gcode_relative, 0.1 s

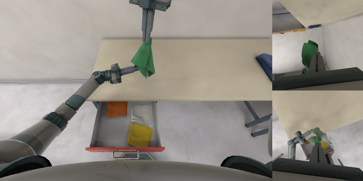R 576 -41 1247, 1 1 -100, -49 -87 -1, 2. L 643 -11 1015, 17 -97 17, 98 17 0, 3. Base. Head 0 55. Camera 129 1 1510, 57 0 -82, 0 -100 0

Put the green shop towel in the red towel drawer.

T1 G91 G1 X2.9 Y-12.1 Z-1.0 A1.6 B0.0 C1.5 S0.5
T2 G91 G1 X-0.7 Y3.9 Z4.8 A3.4 B0.2 C-0.5 S0.2
